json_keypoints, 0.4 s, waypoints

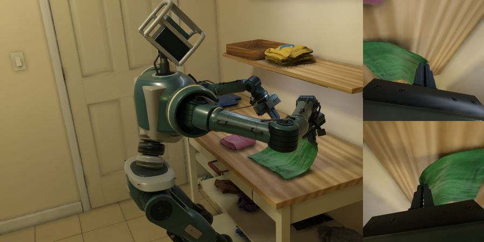R 535 -221 909, 39 33 -86, -91 -1 -42, 4. L 535 6 911, 40 -38 -84, 90 -1 43, 3. Base. Camera -376 -1358 1524, 30 89 -33, 93 -35 -9
{"right": {"points": [487.9, -261.6, 1011.9, 545.7, -221.4, 914.0, 523.9, -221.6, 903.9]}, "left": {"points": [487.4, 51.8, 1011.3, 545.2, 6.3, 915.9, 524.7, 6.4, 906.1]}, "base": [0.0, 0.0, 0.000]}

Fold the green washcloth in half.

{"right": {"points": [510.1, -261.0, 1000.0, 569.3, -221.2, 902.9, 551.4, -221.5, 894.0]}, "left": {"points": [508.7, 52.3, 1000.1, 568.7, 6.8, 906.1, 550.9, 6.9, 896.9]}, "base": [-0.1, 0.1, 0.000]}
